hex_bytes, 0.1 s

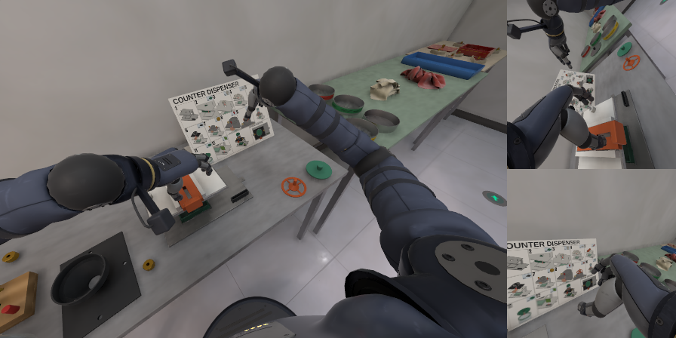R -13 281 532, -36 86 35, 22 -29 93, 43, tips 15 7 124, 15 87 125, 6 44 74, -10 40 66, -22 39 59. L -151 347 278, -6 95 31, -60 21 -77, 76, tips 15 -1 124, 24 -92 125, 6 -92 125, -10 -40 66, -22 -40 59. Base. Head -21 47. Camera 567, 0 73 68, 100 0 0

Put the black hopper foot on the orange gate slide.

8008008008008008008DA8008008008008008008008008008008008008008008006E17FA82B8647C376F36E800800800800800800800800800800800800800800800800800800800800
